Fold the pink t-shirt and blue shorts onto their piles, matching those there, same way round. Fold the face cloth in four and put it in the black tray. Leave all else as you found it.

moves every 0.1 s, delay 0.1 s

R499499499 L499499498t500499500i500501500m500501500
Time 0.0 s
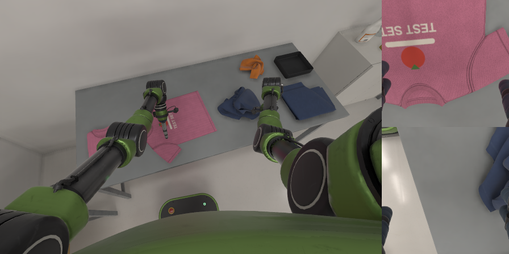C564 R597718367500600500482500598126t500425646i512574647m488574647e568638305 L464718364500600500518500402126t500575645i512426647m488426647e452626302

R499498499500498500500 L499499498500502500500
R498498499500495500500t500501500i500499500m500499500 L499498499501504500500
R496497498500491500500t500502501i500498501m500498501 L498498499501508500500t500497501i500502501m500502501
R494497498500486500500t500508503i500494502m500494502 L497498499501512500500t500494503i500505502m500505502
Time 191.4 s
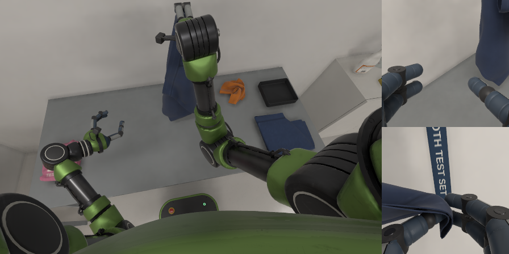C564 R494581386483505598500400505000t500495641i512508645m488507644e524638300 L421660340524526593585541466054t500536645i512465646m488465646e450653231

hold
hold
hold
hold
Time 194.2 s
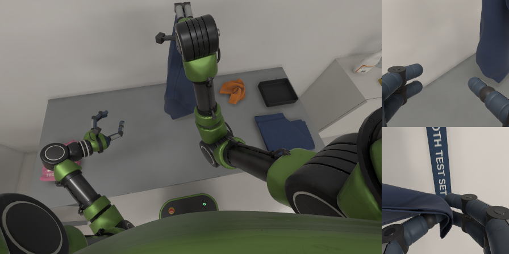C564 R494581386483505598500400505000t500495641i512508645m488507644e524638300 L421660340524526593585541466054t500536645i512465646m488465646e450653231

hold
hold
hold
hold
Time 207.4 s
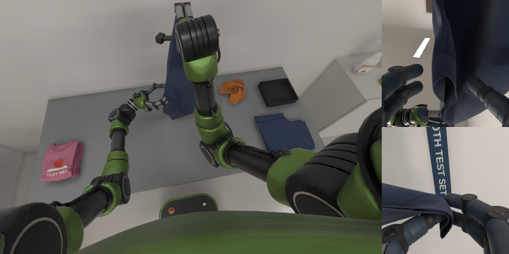C564 R494581385483505598500400505000t500495641i512508645m488507644e524638300 L473658371595469509491500600053t500536645i512465646m488465646e438648268

hold
L504498499
hold
Lt500496500i500504500m500504500
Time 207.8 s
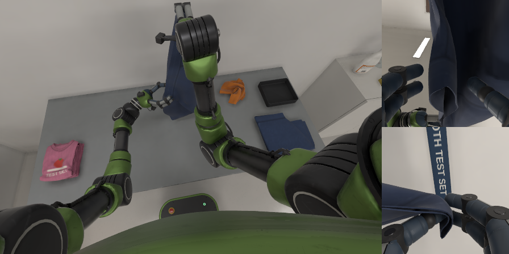C564 R494581385483505598500400505000t500495641i512508645m488507644e524638300 L477657372595469509491500600053t500535645i512466646m488465646e439648267

Lt500493499i500505500m500505500
Lt500497500i500503500m500503500
Lt500492498i500506499m500506499
Lt500498500i500503500m500503500
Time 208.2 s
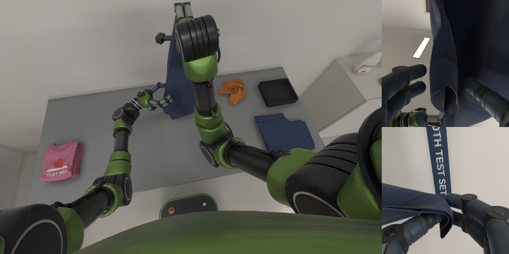C564 R494581385483505598500400505000t500495641i512508645m488507644e524638300 L477657372595469509491500600044t500531645i512470646m488469647e439649267

Lt500496500i500503500m500504500
Lt500499501
Lt500497500i500503500m500503500
Lt500487497i500511498m500510498
Lt500498500i500501500m500502500
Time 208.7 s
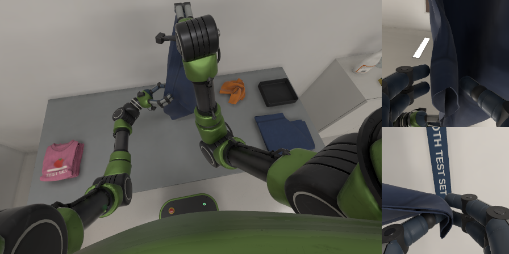C564 R494581385483505598500400505000t500495641i512508645m488507644e524638300 L477657372595469509491500600034t500525645i512474646m488475646e439649267

Lt500490497i500508498m500509498
Lt500482493i500514496m500515496
Lt500477490i500519494m500519494
Lt500481491i500517494m500516494
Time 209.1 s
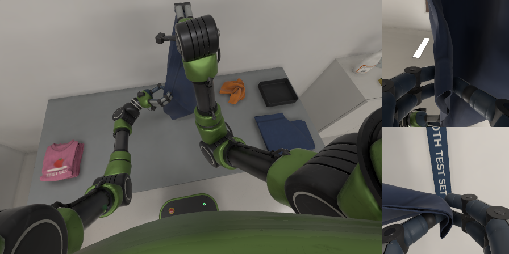C564 R494581385483505598500400505000t500495641i512508645m488507644e524638300 L477657372595469509491500600004t500508640i512487643m488488643e439649267

Lt500488495i500512496m500512496
Lm500512496
Lt500488494i500512496m500513495
Lt500486493i500513495m500514494
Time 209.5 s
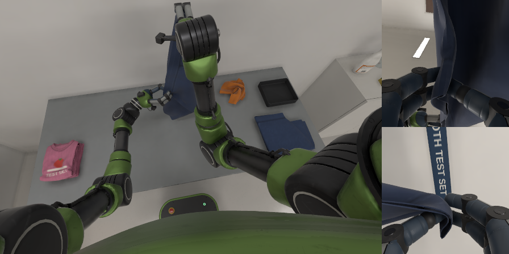C564 R494581385483505598500400505000t500495641i512508645m488507644e524638300 L477657372595469509491500600000t500504639i512492643m488492643e439649267

hold
Lm500514494
Lt500485492i500513494
Li500514494m500515493
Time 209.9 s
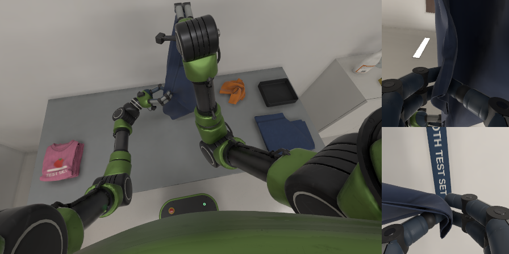C564 R494581385483505598500400505000t500495641i512508645m488507644e524638300 L477657372595469509491500600000t500504640i512492643m488492644e439649267

hold
hold
hold
hold
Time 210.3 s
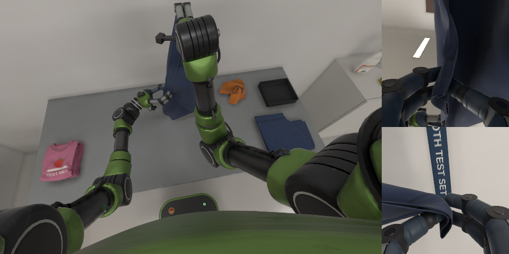C564 R494581385483505598500400505000t500495641i512508645m488507644e524638300 L477657372595469509491500600000t500504640i512492644m488492644e439649267

hold
hold
hold
hold
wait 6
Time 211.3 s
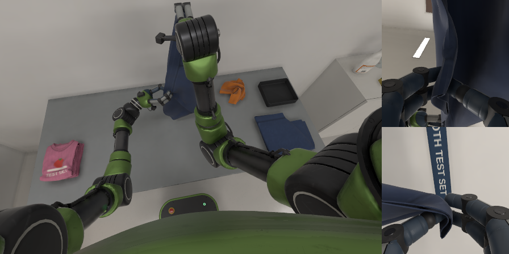C564 R494581385483505598500400505000t500495641i512508645m488507644e524638300 L477657372595469509491500600000t500504640i512492644m488492644e439649267

hold
hold
hold
hold
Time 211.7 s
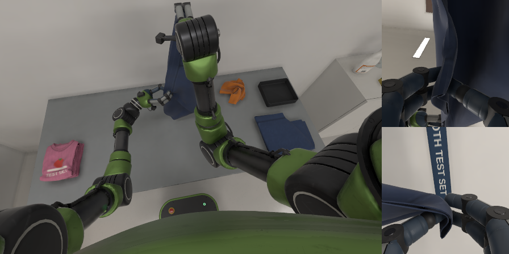C564 R494581385483505598500400505000t500495641i512508645m488507644e524638300 L477657372595469509491500600000t500504640i512492644m488492644e439649267

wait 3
L498498498501500502500
R502499498 L496498498502499504500
R503501498 L493497497504499506500
R505502498 L490497497505498508500
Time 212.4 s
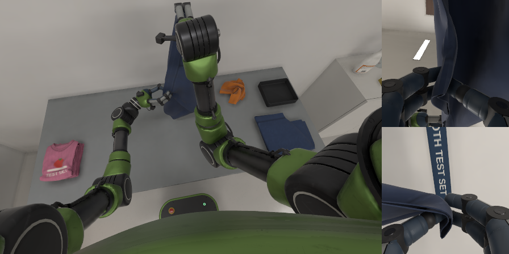C564 R494581385483505598500400505000t500495641i512508645m488507644e524638300 L476657372595471509490499600000t500504640i512492644m488492644e439649267

R505503498 L488496496506498510500
R506503499 L487495496507497511500
R506504499500500499500 L486494496507497511500
R507504499 L485494496507497512500
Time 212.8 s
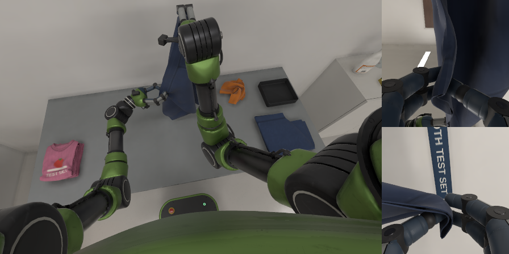C564 R496582385483505598500400505000t500495641i512508645m488507644e525639299 L472656371598482510488490599000t500504640i512492644m488492644e438649265

R507505498 L485494496507497512500
R507505498499500500500 L484494496507498512500
R506505498 L485494496506498512500
R506505498 L484493496505498513500
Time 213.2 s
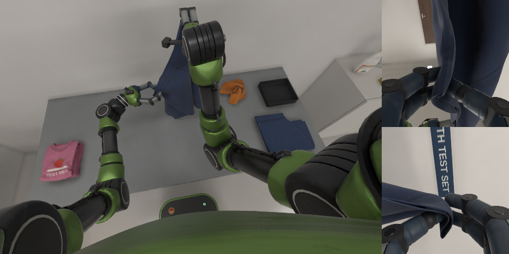C564 R498584385483506598499400506000t500495641i512508645m488507644e527640298 L466655370599495512487480597000t500504640i512492644m488492644e437650263

R506506498499500500500 L484493495504498514500
R507506498 L484492495504499514500t500484492
R507505498499500500500 L485492496504499513500
R506506498499500500500 L485492497505500513500m500515493
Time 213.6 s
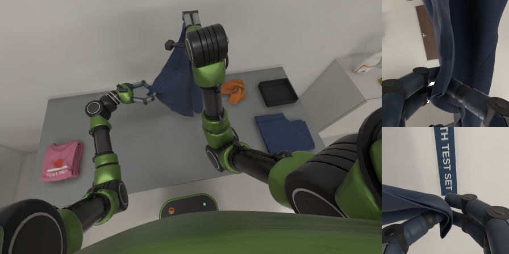C564 R500587385483507598499400507000t500495641i512508645m488507644e529641297 L461653369598511515489473596000t500504640i512492644m488492644e436650262

R506506498 L485492497505500513500t500484491i500515493m500516493
R506507498499500500500 L486492496505500513500
R506507498499500500500 L486492496505500513500
R505507497 L486491496505500514500
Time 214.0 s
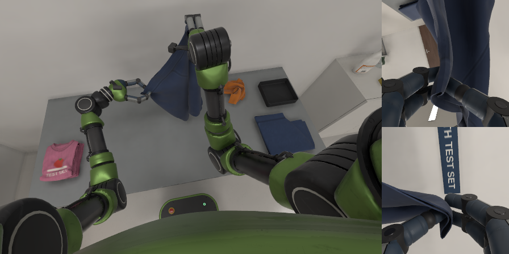C564 R501589385483508598499400508000t500495641i512508645m488507644e531643295 L455651368596525516493466594000t500504641i512492644m488492644e434650262

R505508497499500500500 L486490496505500514500i500516493
R505508497 L486490496504500514500
R505509498499500499500 L486490497504500514500m500517492
R505509498499500499500 L487490497503500514500t500483490
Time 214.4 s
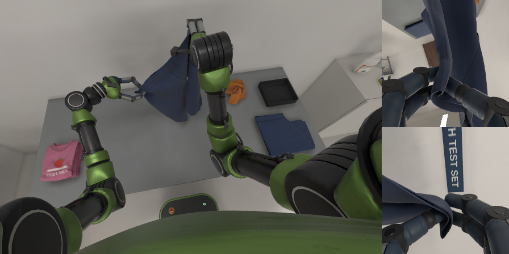C564 R503592384483509598498400509000t500495641i512508645m488507644e533644293 L450648368590539518499461592000t500504641i512492644m488492644e433650263

R504509498 L487489497503500514500
R504510497498500500500 L487489497503501514500i500516492
R504510497 L487489497503501514500
R504510496 L487489497502500514500
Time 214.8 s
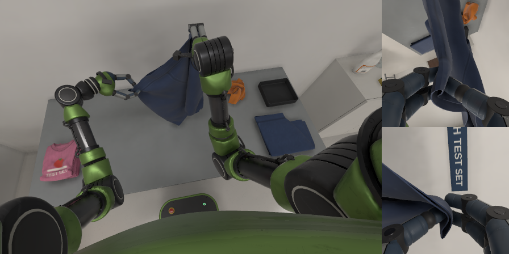C564 R504596384483511598498401511000t500495641i512508645m488507644e534645291 L445645367583553519506458590000t500504641i512492644m488492644e432649264

R504510497499500500500 L488488497502500514500
R503510496 L488487497502500514500
R503511497499500500500 L489487497502500514500
R502512496 L488488497501500514500
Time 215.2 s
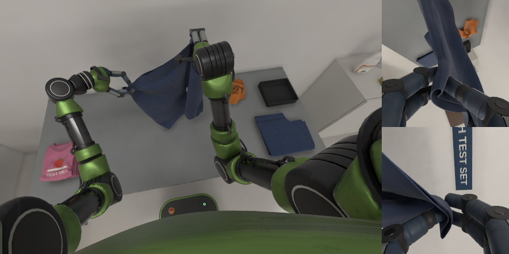C564 R505600384483512598498401512000t500495641i512508645m488507644e536647288 L440642367573565521513457589000t500504641i512492644m488492644e430648267

R502512497499500500500 L489488497501500514500
R502512496499500500500 L489487498501500514500
R501512496 L490486498500499514500
R501513496499500500500 L490487498500499514500
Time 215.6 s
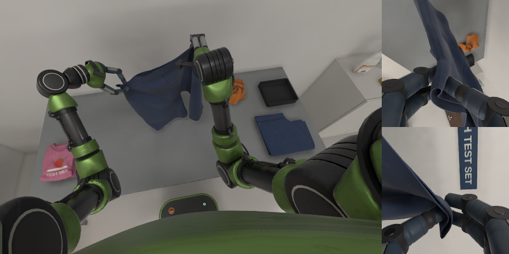C564 R505604383483514598498401513000t500495641i512508645m488507644e538648285 L436638366561576522520459589000t500504641i512492644m488492644e429647269

R501512496499499500500 L490486497500498514500
R501513496498499499500 L490486497500498514500
R501513496 L491486497499497514500
R500513496 L492486498499497514500
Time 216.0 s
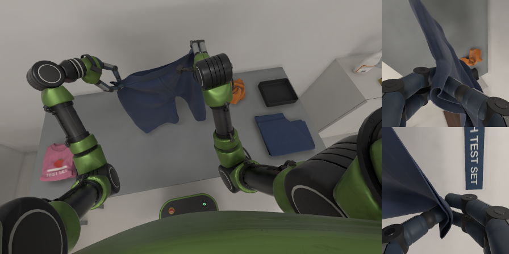C564 R505609382482515597497401515000t500495641i512508645m488507644e540650281 L432634366547585523525462589000t500504641i512492644m488492644e428645273

R499514496499500500500 L492486499499496514500
R499514495 L492485498499495514500
R499514495499500500500 L492485498499494513500
R498513495499500500500 L493485498499494513500
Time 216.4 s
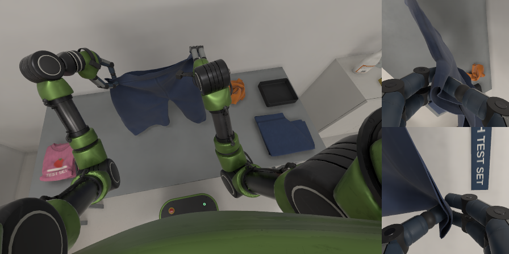C564 R505614381482517597497401516000t500496641i512508645m488507644e541651278 L428630366531592524526468591000t500504641i512492644m488492644e429644277

R498513495 L494486498499494512500
R497513496499500500500 L494486499499493512500
R498513496 L495487499499493511500
R498512496499500500500 L496488499499492510500
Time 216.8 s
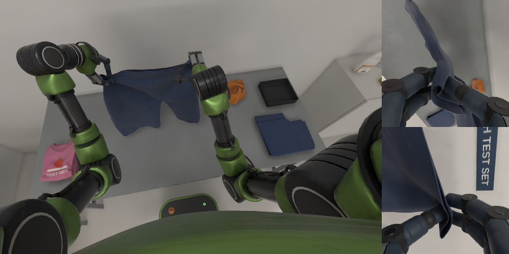C564 R504619380482518597497402517000t500496641i512508645m488507644e543652274 L425625366516596525523472593000t500504641i512492644m488492644e430642280

R498509496499500500500 L497491498500494508500
R498506497 L498492498500495506500
L499495498500497504500
R500501498
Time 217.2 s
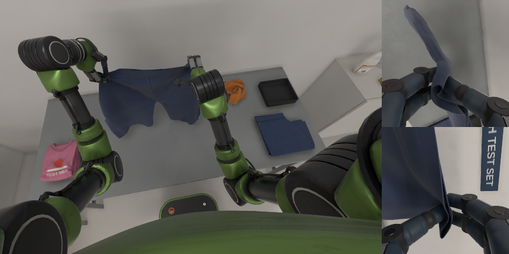C564 R503623379482519597497402519000t500496641i512508645m488507644e544652272 L424623365505597525518475595000t500504641i512492644m488492644e431641283

hold
hold
hold
hold
